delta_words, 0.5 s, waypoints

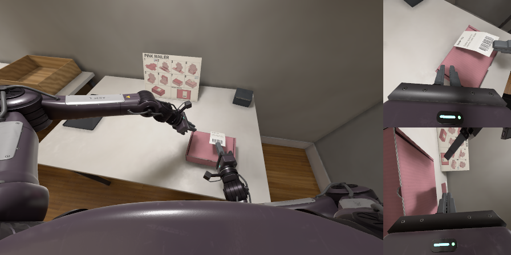R 124 536 278, -14 21 97, 5 -98 21, 0. L 8 537 380, 59 79 18, 30 0 -95, 12. Base. Head 0 54. Camera 691, 0 81 58, 100 0 0

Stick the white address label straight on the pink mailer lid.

R left 2 down 4 near 8 tipaway 0 open 1 L down 1 away 1 tipaway 0 B500500500
